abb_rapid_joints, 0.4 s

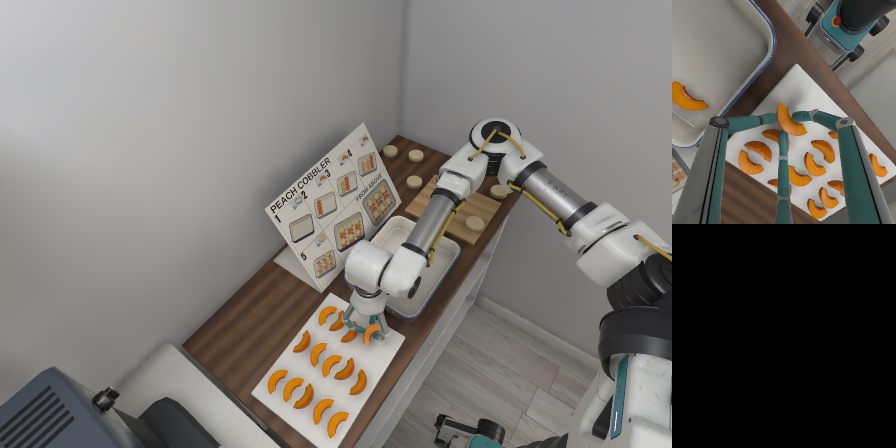R joints 101 36 -106 122 90 -77 -12, 495 -71 49, 0 0 -100, -11 99 0, 24, tips 0 -18 199, 18 10 200, -16 8 199. Torso joints 343. Base. Camera 301 316 989, 36 -53 -77, -87 -48 -7
MoveAbsJ [100.9,36.3,-105.9,121.7,89.8,-77.2,-11.6], vmax, fine, tool0;
g_MoveTo 24.4;
Set_thumb [0.0,-17.6,198.7];
Set_index [17.8,10.2,199.7];
Set_middle [-15.7,8.0,199.2];
Set_torso [342.5];
Set_base [0.0,0.0,0.0];

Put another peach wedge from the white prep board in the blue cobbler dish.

MoveAbsJ [105.0,48.8,-105.1,119.5,94.2,-81.0,-26.3], vmax, fine, tool0;
g_MoveTo 9.8;
Set_thumb [0.0,-15.3,198.1];
Set_index [11.3,6.9,198.1];
Set_middle [-10.7,8.8,198.1];
Set_torso [343.3];
Set_base [0.0,0.1,0.0];
